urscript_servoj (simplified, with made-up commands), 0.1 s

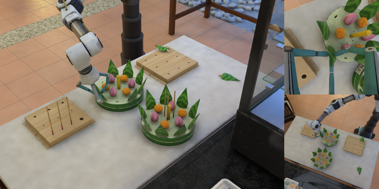R joints 40 56 -28 56 78 -98 -46, 496 -596 57, -6 34 -94, 85 52 14, 16, tips 0 -14 167, 13 8 167, -12 7 166. Torso joints 458. Base. Camera 1557 -1275 1056, -59 51 -62, 66 75 -1
servoj([0.7062, 0.9841, -0.4839, 0.9826, 1.3637, -1.7048, -0.8005])
rq_move(232)
set_thumb([0.000, -0.014, 0.167])
set_index([0.013, 0.008, 0.167])
set_middle([-0.012, 0.007, 0.166])
set_torso([0.458])
set_base([0.000, 0.000, 0.0000])

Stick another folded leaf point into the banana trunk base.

rq_move(220)
set_thumb([0.000, -0.019, 0.167])
set_index([0.017, 0.010, 0.167])
set_middle([-0.017, 0.010, 0.166])
set_base([0.000, 0.000, 0.0002])
